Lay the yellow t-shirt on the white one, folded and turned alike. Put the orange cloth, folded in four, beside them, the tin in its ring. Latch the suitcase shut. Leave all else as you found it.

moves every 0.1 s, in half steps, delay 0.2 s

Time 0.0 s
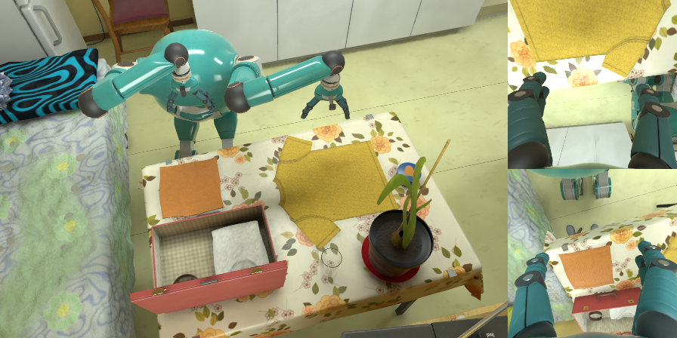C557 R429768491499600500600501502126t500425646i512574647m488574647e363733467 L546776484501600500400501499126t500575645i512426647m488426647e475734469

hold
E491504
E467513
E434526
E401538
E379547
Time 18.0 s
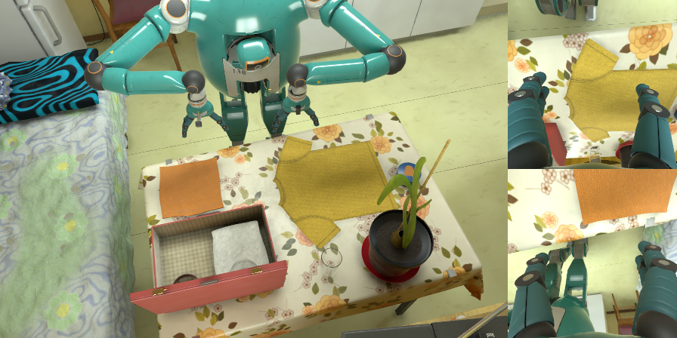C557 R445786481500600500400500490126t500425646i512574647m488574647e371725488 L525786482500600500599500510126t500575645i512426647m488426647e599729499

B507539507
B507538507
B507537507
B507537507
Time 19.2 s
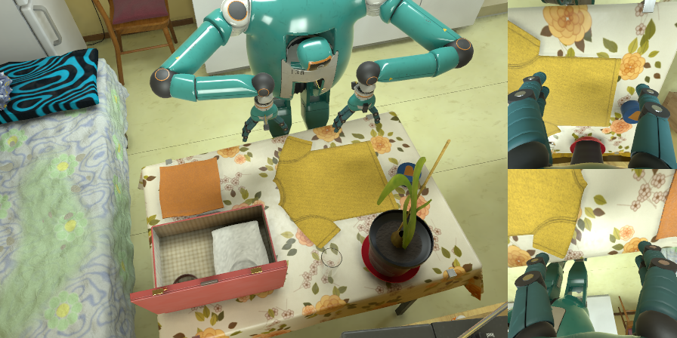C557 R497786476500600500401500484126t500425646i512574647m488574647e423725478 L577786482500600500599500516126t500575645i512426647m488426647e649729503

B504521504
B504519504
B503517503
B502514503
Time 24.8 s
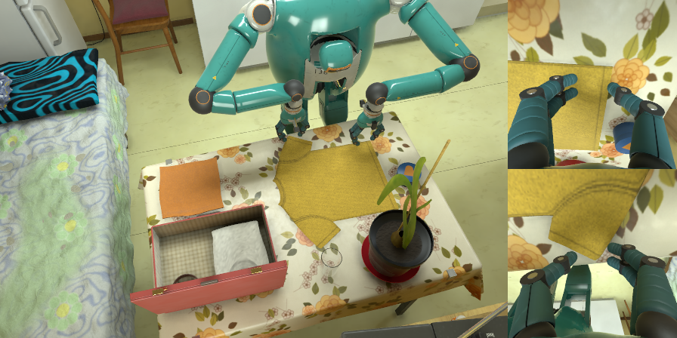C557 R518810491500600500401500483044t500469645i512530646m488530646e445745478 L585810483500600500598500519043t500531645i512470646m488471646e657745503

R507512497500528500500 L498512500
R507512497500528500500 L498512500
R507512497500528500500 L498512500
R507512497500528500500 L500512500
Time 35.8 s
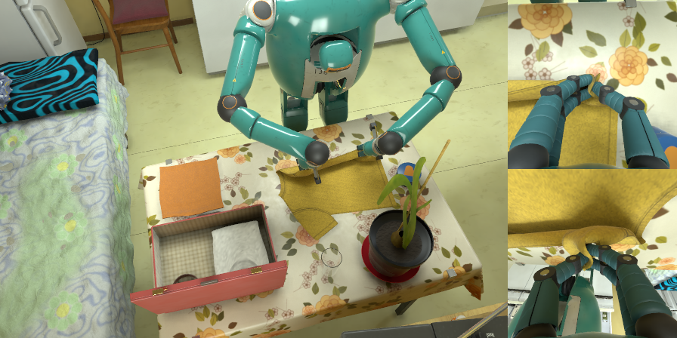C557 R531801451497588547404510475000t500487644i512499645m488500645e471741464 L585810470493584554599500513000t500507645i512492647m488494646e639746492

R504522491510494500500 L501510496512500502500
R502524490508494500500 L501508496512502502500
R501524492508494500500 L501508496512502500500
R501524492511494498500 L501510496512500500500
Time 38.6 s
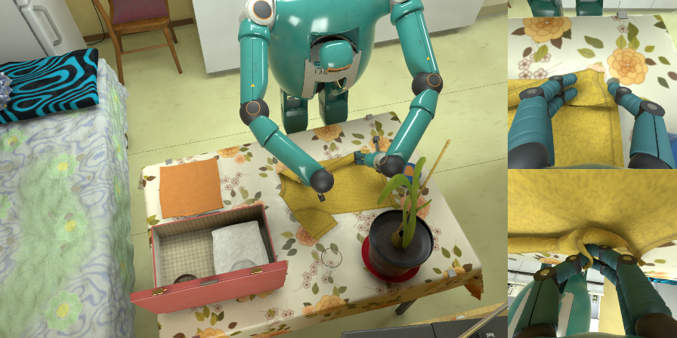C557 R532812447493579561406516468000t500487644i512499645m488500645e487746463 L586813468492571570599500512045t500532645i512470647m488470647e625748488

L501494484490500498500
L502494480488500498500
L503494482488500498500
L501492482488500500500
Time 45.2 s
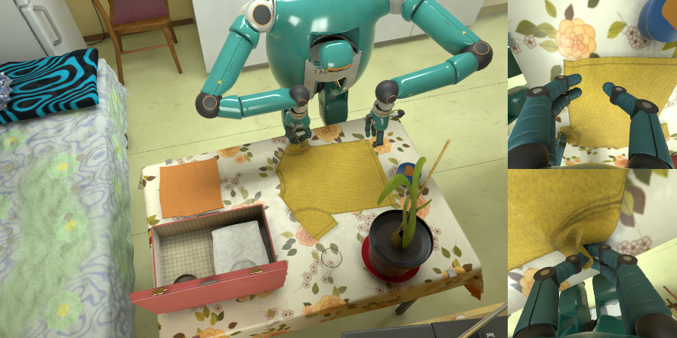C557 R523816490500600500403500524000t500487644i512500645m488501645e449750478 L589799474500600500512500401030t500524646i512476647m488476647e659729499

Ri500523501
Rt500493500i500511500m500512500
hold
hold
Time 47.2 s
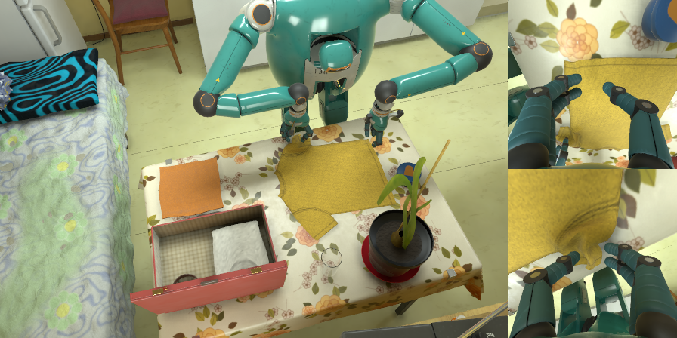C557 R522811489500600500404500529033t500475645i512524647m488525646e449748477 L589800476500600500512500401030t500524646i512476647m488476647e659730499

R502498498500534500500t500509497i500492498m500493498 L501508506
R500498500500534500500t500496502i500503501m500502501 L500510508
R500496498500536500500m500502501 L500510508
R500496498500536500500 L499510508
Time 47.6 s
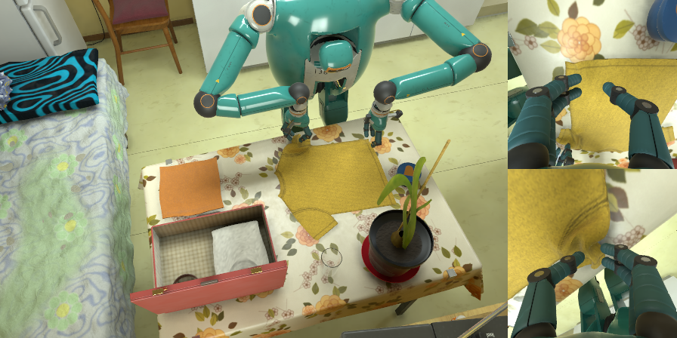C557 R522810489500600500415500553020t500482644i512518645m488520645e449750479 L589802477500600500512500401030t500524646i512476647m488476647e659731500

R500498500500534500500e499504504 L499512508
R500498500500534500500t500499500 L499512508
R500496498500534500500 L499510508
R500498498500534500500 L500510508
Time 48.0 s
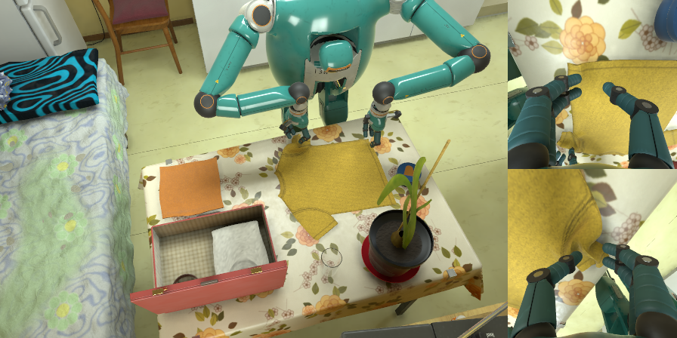C557 R522809488500600500433500574029t500476646i512523647m488523647e448752480 L589805479500600500512500401030t500524646i512476647m488476647e659733500

R502498498500536500500 L500510508
R502496498500536500500 L500512508
R500496500500534500500 L499512508
R500498500500534500500 L499510508
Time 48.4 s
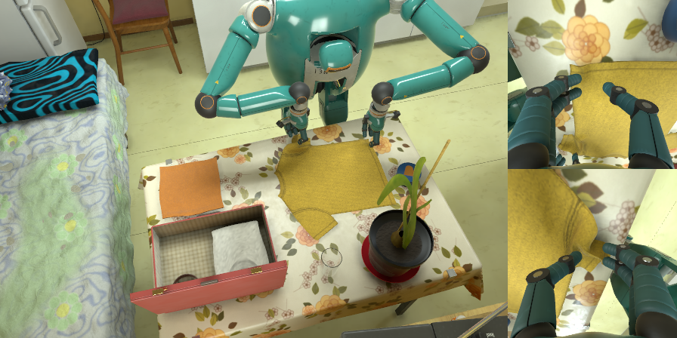C557 R523809488500600500455500589030t500476646i512523647m488523647e449754481 L588807481500600500512500401030t500524646i512476647m488476647e660734501

R500498498500534500500 L499508506
R500498498500534500500 L499508506
R500496498500534500500 L499508506
R500496500498534500500 L499508506
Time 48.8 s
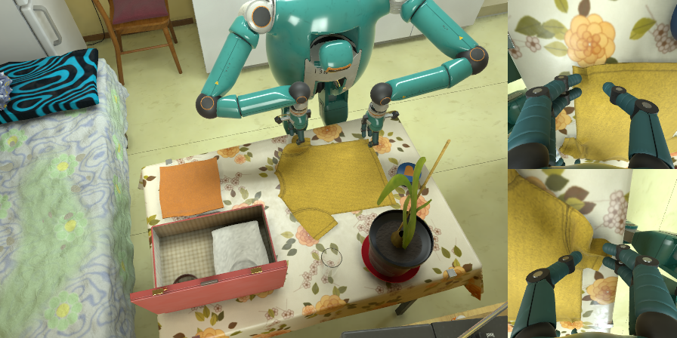C557 R523808488500600500480499598030t500476646i512523647m488523647e449757483 L588809482500600500512500401030t500524646i512476647m488476647e659736501

R500498500498536500500 L499508506
R500498500500536500500 L501506506
R502496498500532500500 L501504504
R502498498500518500500 L500504502
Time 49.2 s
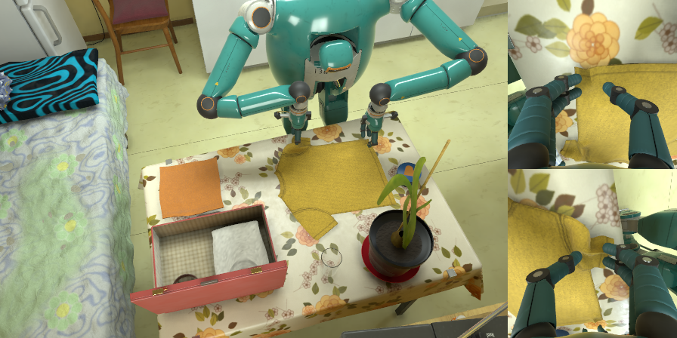C557 R523808488500600500507500600030t500476646i512523647m488523647e449760485 L588811484500600500512500401030t500524646i512476647m488476647e660737502

R500500500500506500500
hold
hold
R503508507500498500500 L498504500
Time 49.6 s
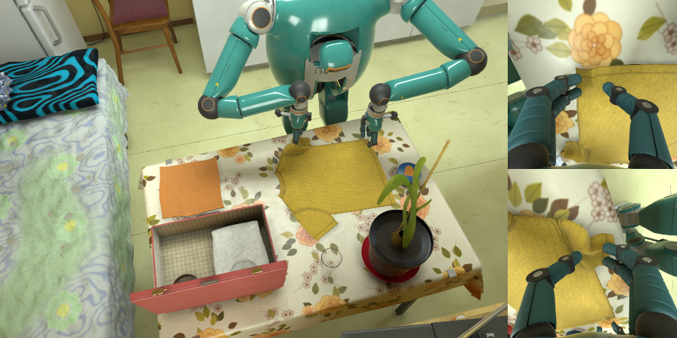C557 R523807488500600500516500599030t500476646i512523647m488523647e450761486 L588811484500600500512500401030t500524646i512476647m488476647e659737502

R508518514 L496510499
R511520518500496500500 L496514501
R511518518 L498512502
R509520518500498500500 L498512500
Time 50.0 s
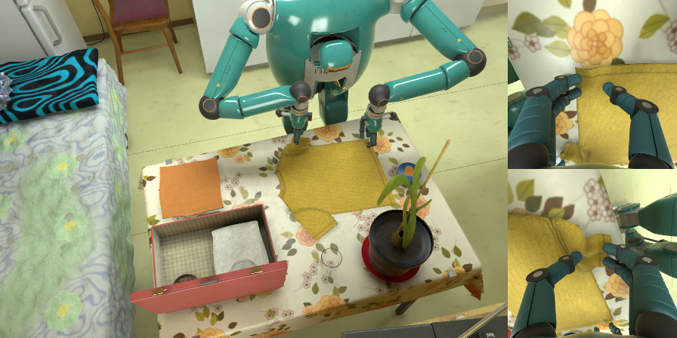C557 R525811490500600500514500599030t500476646i512523647m488523647e451763486 L587813484500600500512500401030t500524646i512476647m488476647e659739502

R507520518500498500500 L496512499
R506516511 L498512502
R502514502500498500500 L500510502
R500512500 L500510500
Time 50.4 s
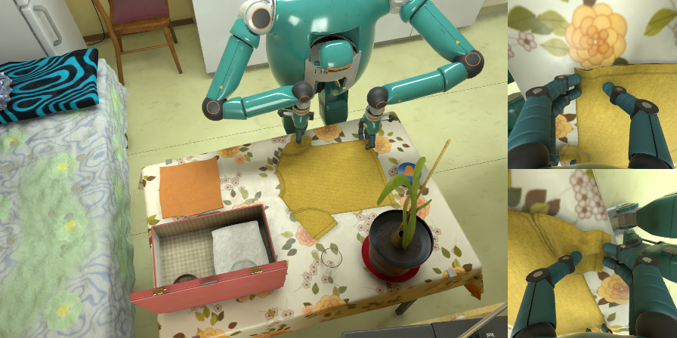C557 R526814493500600500513500599030t500476646i512523647m488523647e453766488 L587816484500600500512500401030t500524646i512476647m488476647e658740502

R500510500 L500510500
R500512500 L500510500
R500512500 L500508500
L500506500
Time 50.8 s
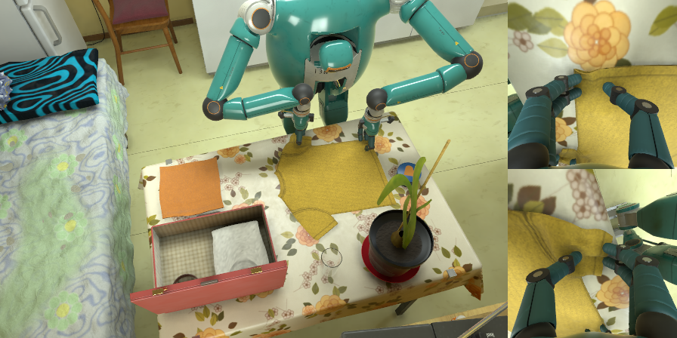C557 R526817493500600500512500599029t500476646i512522646m488523647e452767489 L587818484500600500512500401030t500524646i512477647m488477647e658741502

hold
hold
R498506498t500505500i500497501m500495500 L501506496t500495500i500505500m500505500
R499506496 L501506494
R497506493t500505500i500497501m500495500 L501506494t500495500i500505500m500505500
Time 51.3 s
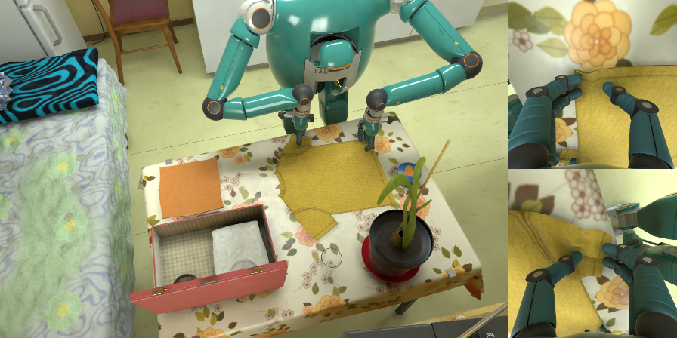C557 R526817493500600500512500599028t500477646i512522646m488522647e452767489 L587818484500600501512501401028t500523646i512478647m488478647e658741502

R498506491t500505500i500497501m500495500 L501506494t500495500i500505500m500505500
R498506491t500505500i500497501m500495500 L501504494t500495500i500505500m500505500
R497506493t500505500i500497501m500495500 L501504494t500495500
R497506493t500505500i500497501m500495500 L501504494t500495500i500504500m500504500
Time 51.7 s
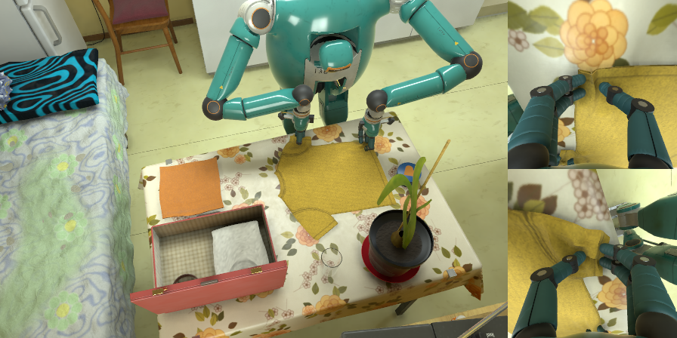C557 R526817492500600500512500599016t500483645i512517646m488516647e452766489 L587818483500600500512500401015t500517645i512484646m488484646e657741502

R497506493t500505500i500497501m500495500 L503504494t500495500i500504500m500504500
R499506494t500504500i500497501m500495500 L503504494t500495500i500504500m500504500
R499506494t500504500i500497501m500495500 Lt500496500i500504500m500504500
R499506494t500504500i500497501m500495500 L501504496t500496500i500504500m500504500
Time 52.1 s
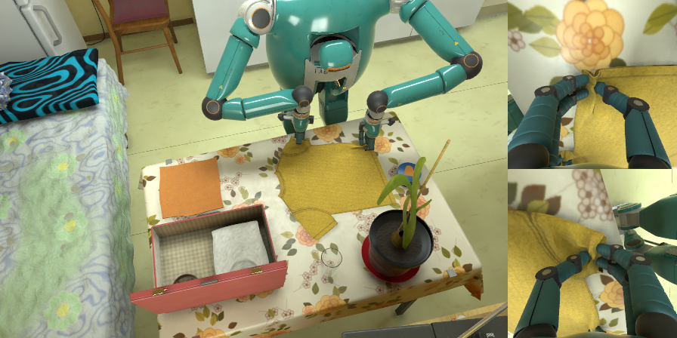C557 R526817491500600500512500599006t500489645i512513646m488511647e452766488 L587818482500600500512500401005t500511645i512488646m488489646e657741502

R499506494t500504500i500497501m500494500 L501504494t500496500i500504500m500504500
R499506494t500504501i500497501m500494500 Lt500496500i500505500m500505500
R499506496t500505500i500496501m500493499 Lt500495500i500505500m500505500
Rt500501499i500501500m500495498 Lt500499500i500506500m500506500
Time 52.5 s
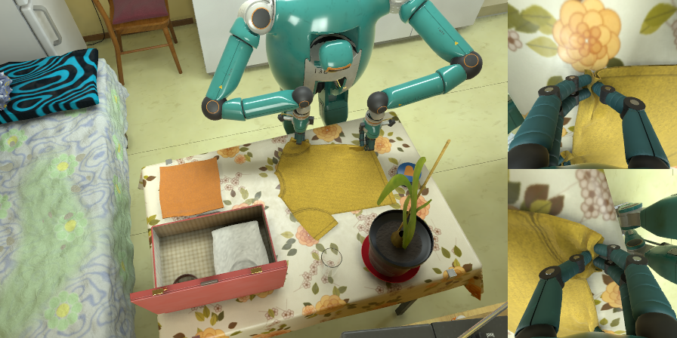C557 R526817490500600500512500599000t500492646i512510646m488508648e452765488 L587818481500600500512500401000t500508646i512491647m488491647e657741502

Rt500513494i500491496m500486494 Lt500500499i500507499m500502499
R498506498t500524487i500482492m500478489 Lt500491496i500507497m500508497
R499496496t500531480i500476488m500472484e500492492 L502504498t500479489i500515492m500516492
R501484496 L502502498t500469481i500522487m500523487
R501474494502498498500i500480489 L502498498502500500500t500469480i500524486m500524486
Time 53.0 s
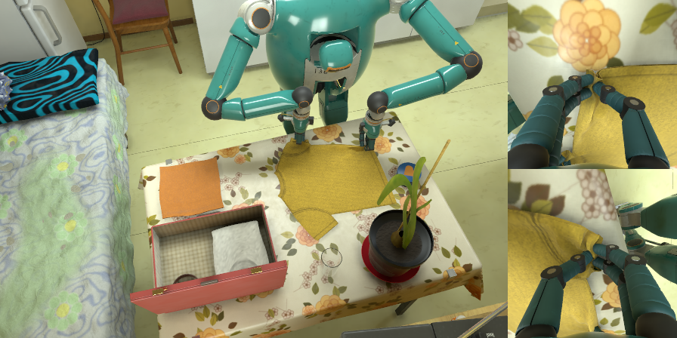C557 R526817490500600500512500599000t500494646i512506645m488507648e452765487 L587818481500600500512500401000t500508646i512494647m488493647e657741501

R501472492504498499500 L502496498504500501500
R502474488506496499500 L500494498506500501500i500523487m500524487
R503476486506496499500 L501494496506500501500
R501476484506494499500 L501494496506500501500
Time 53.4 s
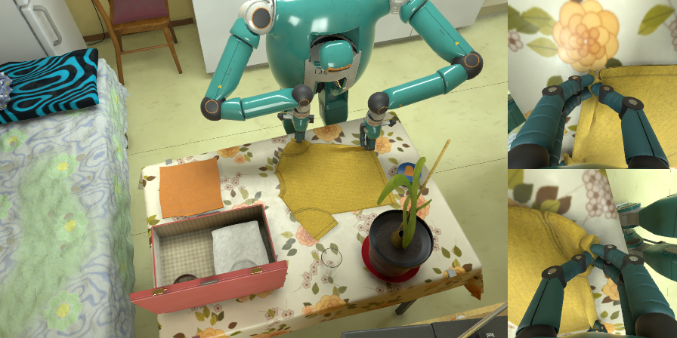C557 R526811489501600502511498599000t500494645i512505645m488506648e452762485 L587817481500600502512502401000t500507645i512494647m488494647e657740501

R504476480508494500500 L499494496508498501500
R504478478510494500500 L499494496508498501500
R504480476510492500500e503470476 L501496494510500502500
R503482476511490498500e499458471 L501496494510500502500
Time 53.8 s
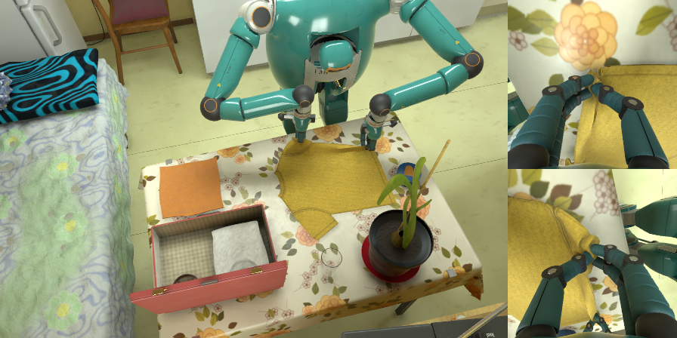C557 R526806485501600508506492599000t500494645i512505645m488506648e453758481 L587815480499600508513508401000t500506645i512494647m488494647e657739500

R503482472511490498500e503464476 L501496494512500500500
R503484472513490498500 L501496494512500500500
R506486471513490498500 L501494492512498502500
R506488469513490498500 L501498494512498502500
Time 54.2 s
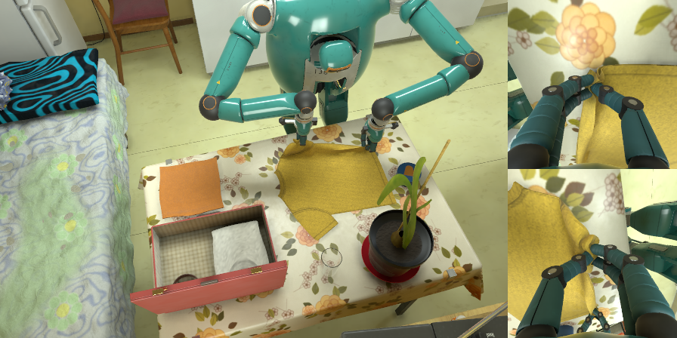C557 R527802479501599516499484599000t500494645i512505645m488506648e453751476 L587814479498599516512516402000t500506645i512494647m488494647e655738499

R506490469513490498500 L500498492514500503500
R504492468515488499500 L500496492514500501500
R504494466515488499500 L501496492514500501500
R504498466513490498500 L501498492514500503500
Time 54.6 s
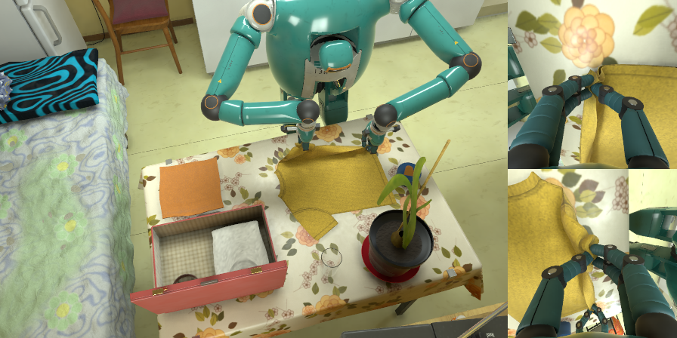C557 R528799473500597526491474596000t500494645i512505645m488506648e456748473 L587813477496597525513526404000t500506645i512494647m488493647e653739497

R504500468513490498500e520484481 L501500492512498502500
R504502468513488498500e523474478 L501500492512498500500
R504502466513488498500e526482481 L499500494514500501500
R506504469513490498500e529492485 L499498494514500503500
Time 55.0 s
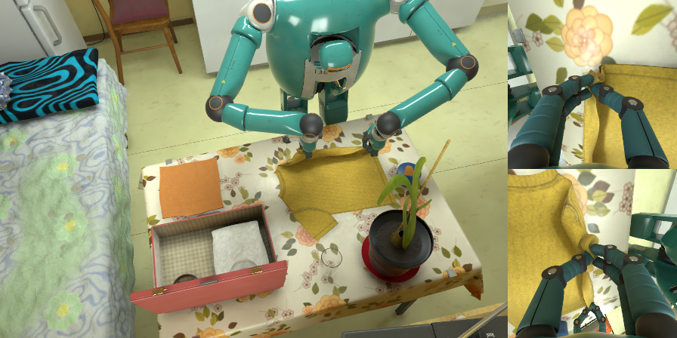C557 R529798465499593536482464592000t500494645i512505645m488506648e461745469 L588813476495594535513535407000t500506645i512494647m488493647e651739496

R505510472513490498500e529490485 L501502494512498502500
R503510472510490500500e530482483 L501500492510498502500
R503512472510490500500e531488486 L499502494512500502500
R505514474511490498500 L501504496512500502500
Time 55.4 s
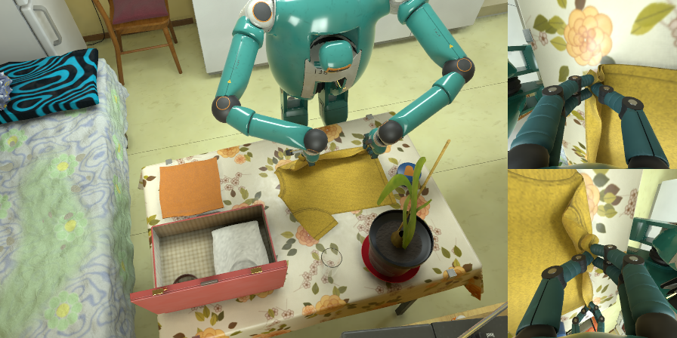C557 R530800459496589545475456586000t500494645i512505645m488506648e467742466 L588812475493590544513544411000t500506645i512494647m488493647e648740494

R504516476508492500500 L501502494510500502500
R504516478508494500500 L501502496508500501500
R501520482508494500500 L501504496508500500500
R501522484506494499500 L501504496506500499500
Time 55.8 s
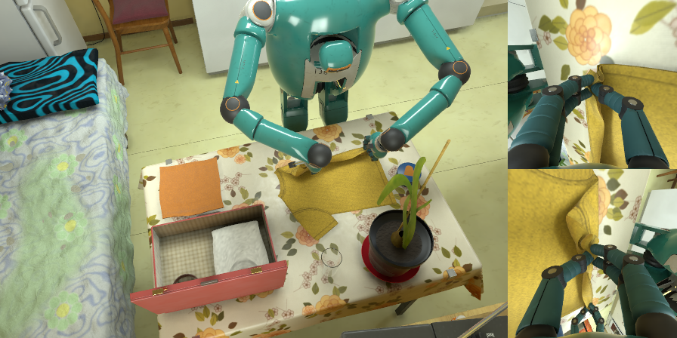C557 R531803453494586551469450581000t500494645i512505645m488506648e474743464 L588813473492586551512552415000t500506645i512494647m488493647e645742493

R503522484504494499500e527498495 L501504496506500501500
R502522488504496499500e525496495 L500506498
R501524492502496500500e523498496 L500506498504500501500
R501526496502498500500e518506499 L500506498
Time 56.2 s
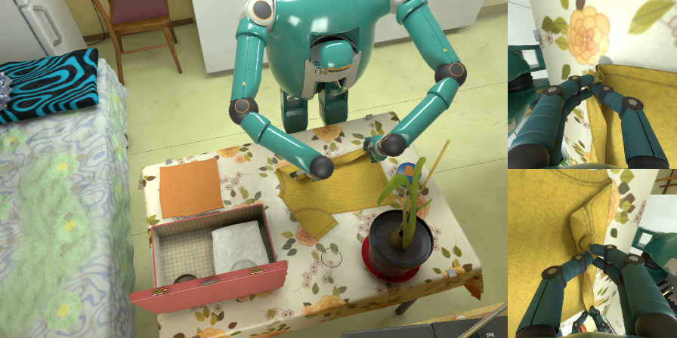C557 R532807449492583555465446576000t500495645i512505645m488506648e480743463 L588814473491583555512556418000t500506645i512494647m488493647e642743492

R499522496 L500504500
R500516498500500500500 L500504500
hold
R500500500
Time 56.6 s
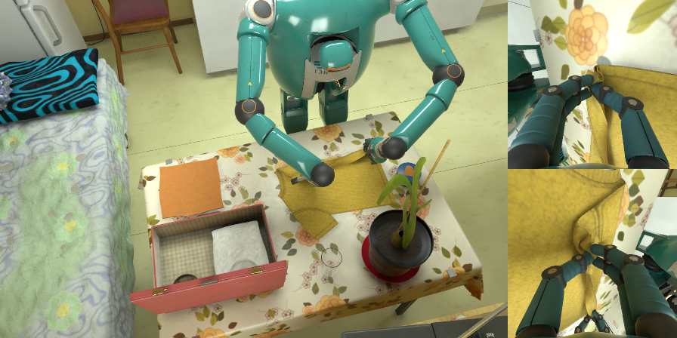C557 R532812448491582557464444575000t500495645i512505645m488506648e484744463 L588815473491582557512557419000t500506645i512494647m488493647e641743492

hold
Rt500528482i500481490m500473485 Lt500471481m500524487
R500500498498500500500t500518488i500489494m500483490 L500500498498500500500t500481488i500514492m500515491
R503502496494500499500t500498497i500505499m500502496 L501502496494500499500t500501497i500496498m500498498
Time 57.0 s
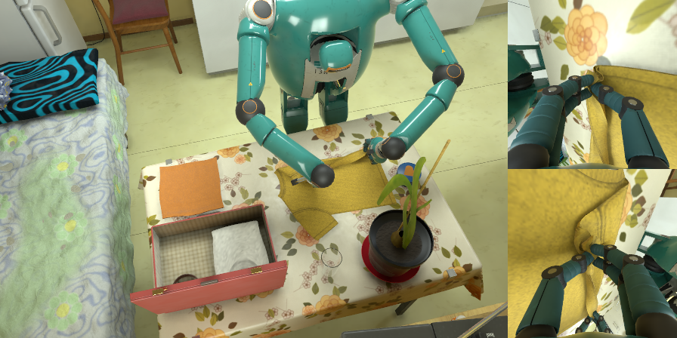C557 R532813448491582556464445575000t500494645i512505645m488506648e483744463 L588815472491582556512557419000t500506645i512494647m488493647e641743492

R503502494490500498500t500483500i500516501m500515498 L501502494490498498500t500516500i500484500m500485500
R503502494490500498500t500481501i500519502m500517499 L501502494490500498500t500519501i500482500m500484500
R503502496492500499500t500483502i500516502m500516501 L499502494492500499500t500518502i500485501m500484501
R503502496492500499500t500493501i500507501m500507501 L499502494490500498500t500507500i500493500m500493500
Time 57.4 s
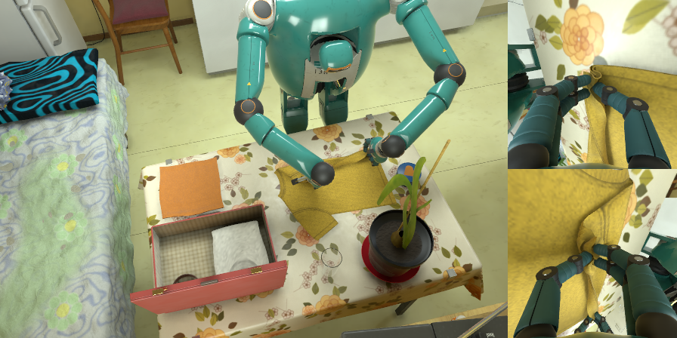C557 R532813447492586551463450579023t500479645i512520646m488519646e482743463 L588815471492586551513551415023t500521645i512480646m488481646e643743493

R501502494490500498500i500501500 L501502494490500498500t500503500i500499500m500498500
R501502494490500498500i500499500 L503502494492500499500t500502501m500501500
R503502494492500499500t500501500m500499500 L501502494492500500500
R503502494490500500500 L501502494490500500500t500503501
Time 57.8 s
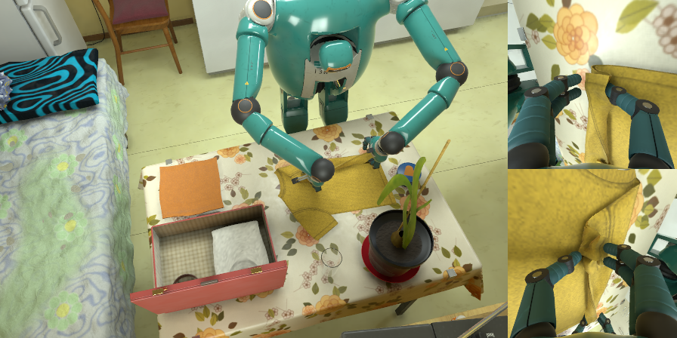C557 R533814446493589545463456581031t500475646i512523646m488524647e479743463 L588815470493589546514546412029t500523645i512477646m488476647e644742493

R503500496482498499500 L501502496482500497500t500503501
R502498498474496495500 L500500498474500495500t500504501
R500498500471494494500 L500498500471500494500e527482509
R500498500471494494500 L500498500471500494500
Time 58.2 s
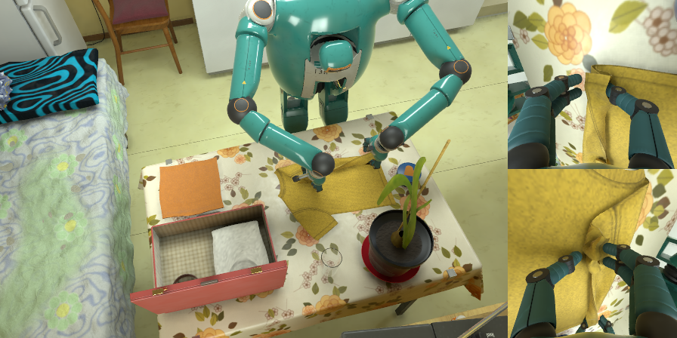C557 R533814445494594533461467586030t500476646i512523646m488523647e475742463 L588816469495594533514533407030t500524645i512477646m488477647e648740494

R502500498471494494500 L500498500470500496500t500500501
R502500498471494494500 L500498500470500496500t500499500
R502498500471494494500 L500498500472500497500t500498499
R502498500471496492500 L498498500472500495500
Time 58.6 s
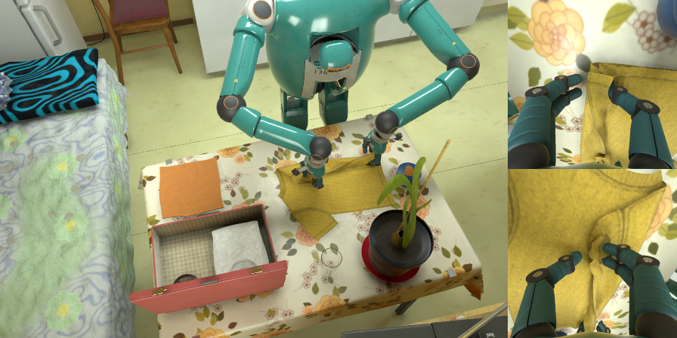C557 R534814445498600508455492589030t500476646i512523646m488523647e468740465 L589815468499600508515508401031t500525646i512477646m488477647e653737497

R502500500471496492500 L500500498471500494500t500499500
R502502498472494495500 L500500498472500497500
R505500493484496497500 L501500492484500499500
R509500487 L503500484
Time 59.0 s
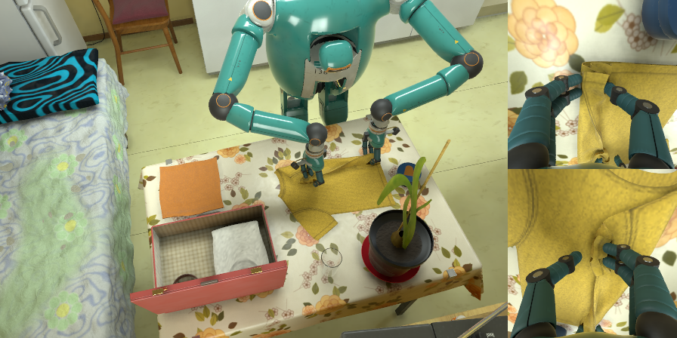C557 R534814444502599488452511587030t500476646i512523646m488523647e462740467 L589815467502599489515488402030t500524646i512477646m488477647e656737499

R507502483 L504500480
R507502483500500500500 L504500480
R509500485 L504500480
R509500485 L504500480
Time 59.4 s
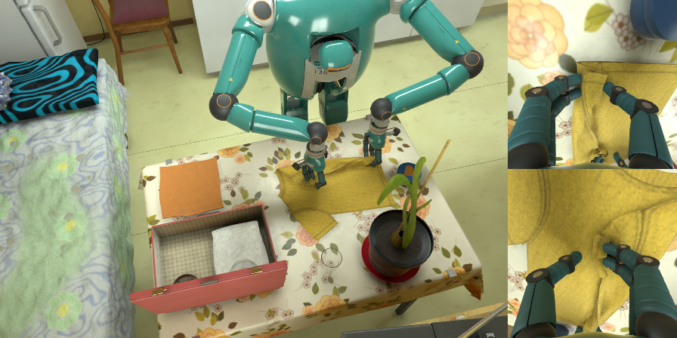C557 R536814440503599487452513587030t500476646i512523646m488523647e464740466 L589815463502599487515487402030t500524646i512477646m488477647e655737498

R507502483 L503500482
R509502483 L501500482
R509502485 L502500480
R507502485 L504500480
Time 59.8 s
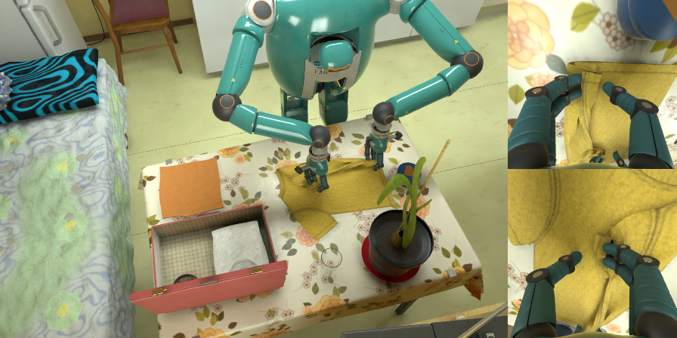C557 R538814437503599487452513587030t500476646i512523646m488523647e467740465 L590815459502599487515487402030t500524646i512477646m488477647e655737498

R507502485 L504500480
R509500483 L504500480498500500500
R509500483 L504500480
R507498483 L504498480500500500500
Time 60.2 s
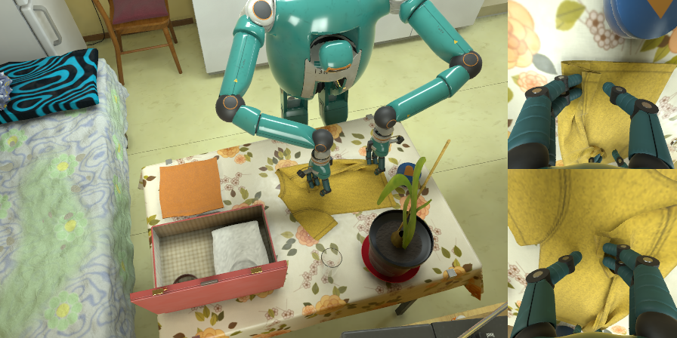C557 R540814434503599487452513587030t500476646i512523646m488523647e469740464 L591816455502599486515486402030t500524646i512477646m488477647e653736497

R506484481504496501500 L504484478504500501500
R504470476508494501500 L505472474508500501500
R503464476508492501500 L505466472508500501500
R503464476507492503500 L505466472508500501500
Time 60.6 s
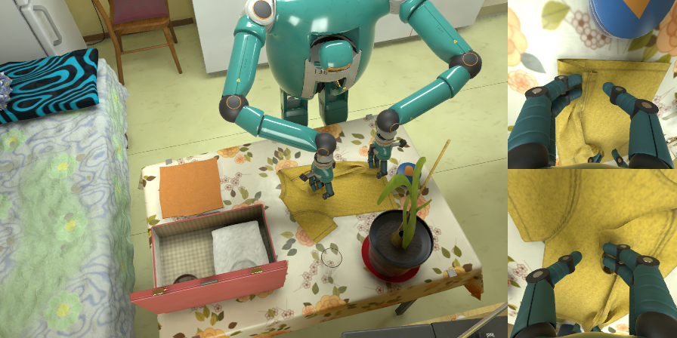C557 R541811429503599489450510586030t500476646i512523646m488523647e472738463 L592812450501599489515489402030t500524646i512477646m488477647e652734495

R503462476509492504500 L505466472510500500500
R503460474510492502500 L505466472510500500500
R503462474510492502500 L505466472508500501500
R502466478508492501500 L505468474508500501500
